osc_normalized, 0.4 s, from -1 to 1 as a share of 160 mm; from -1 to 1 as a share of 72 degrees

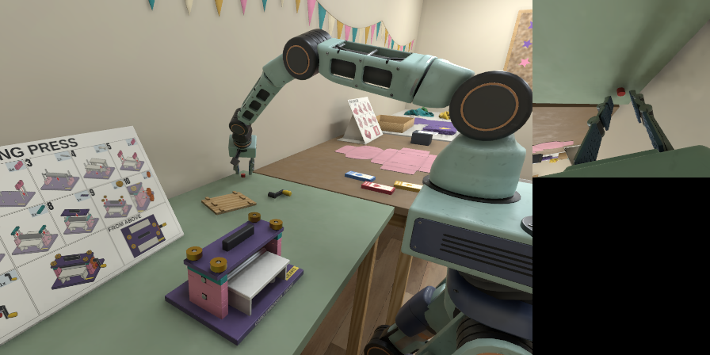R 762 -275 834, 37 -52 -77, 82 57 1, 38. Base. Camera 43 638 1203, 53 -79 -33, -83 -56 3

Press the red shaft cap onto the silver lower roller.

[0.001, 0.004, -0.043, 0.000, 0.002, -0.001, 1.00, 0.000, 0.000, 0.000]
